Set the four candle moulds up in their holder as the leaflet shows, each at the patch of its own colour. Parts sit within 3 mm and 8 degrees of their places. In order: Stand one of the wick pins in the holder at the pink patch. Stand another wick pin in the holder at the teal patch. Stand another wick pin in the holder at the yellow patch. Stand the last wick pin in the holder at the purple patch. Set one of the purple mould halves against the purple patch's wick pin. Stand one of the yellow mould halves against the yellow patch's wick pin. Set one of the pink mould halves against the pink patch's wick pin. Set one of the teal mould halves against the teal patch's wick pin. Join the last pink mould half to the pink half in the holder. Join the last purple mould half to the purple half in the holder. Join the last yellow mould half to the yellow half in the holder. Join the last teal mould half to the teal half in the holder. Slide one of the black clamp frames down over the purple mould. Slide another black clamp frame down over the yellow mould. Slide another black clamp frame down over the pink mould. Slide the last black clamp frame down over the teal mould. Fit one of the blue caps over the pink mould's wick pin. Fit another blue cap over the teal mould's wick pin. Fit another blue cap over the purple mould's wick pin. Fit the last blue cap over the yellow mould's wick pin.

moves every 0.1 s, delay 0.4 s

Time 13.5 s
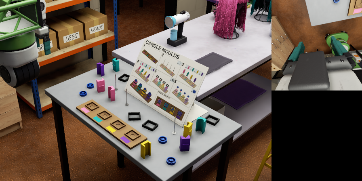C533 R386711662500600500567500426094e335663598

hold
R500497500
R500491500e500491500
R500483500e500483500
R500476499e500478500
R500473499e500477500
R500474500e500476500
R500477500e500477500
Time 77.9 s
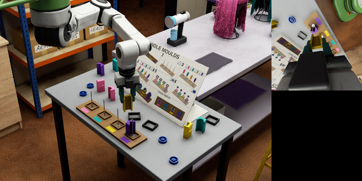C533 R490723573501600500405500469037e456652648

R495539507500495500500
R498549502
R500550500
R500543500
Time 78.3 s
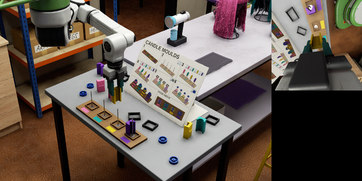C533 R479726589500600500422500437037e429652653

R500529500
R500517500
R500508500e503502499
R500503500
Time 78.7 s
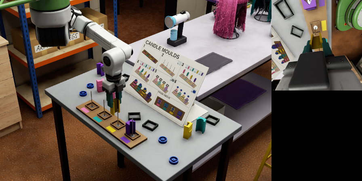C533 R477745591500600500425500434037e425663650

hold
R500500499
hold
hold
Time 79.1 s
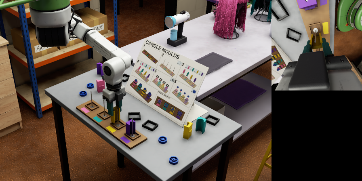C533 R477754591500600500425500434037e425668649

hold
R501500499
R502500498
R503502497
R502503498
R500505499
R500505500
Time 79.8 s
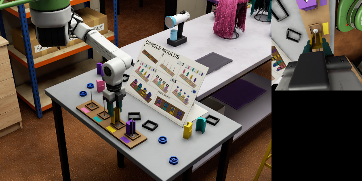C533 R478754590500600500425500434037e426668649

R500505500
R500505500
R499505500
hold
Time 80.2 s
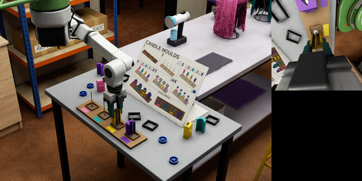C533 R478756590500600500425500434037e427669649

hold
R500500500
hold
hold
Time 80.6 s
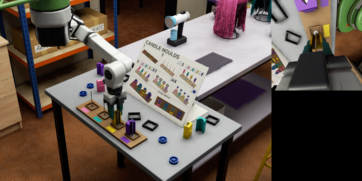C533 R478758590500600500425500434037e427671648

hold
R500500500500500500515
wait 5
R500496500
R500485500500501500500
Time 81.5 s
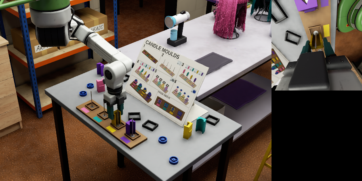C533 R478758590500600500425500434049e427671648

R499475502500502500504
R499473507500507500500
R498475514500513500500
R497480522500521500500
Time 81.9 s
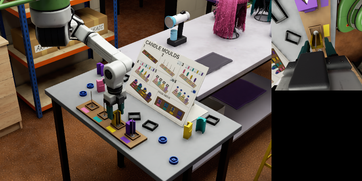C533 R478757590500600500425500434052e427670648

R497485529500528500500e484469505
R497489534500533500500e469484501
R496492536500535500500e460498497
R495498537500535500500e465501495
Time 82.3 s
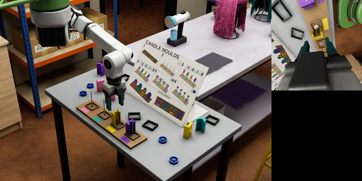C533 R478746594500600500417500445056e426661651

R496504536500536500500e471503495
R496506536500536500500e474505494
R496507536500536500500e479503495
R496507537500536500500e482503495
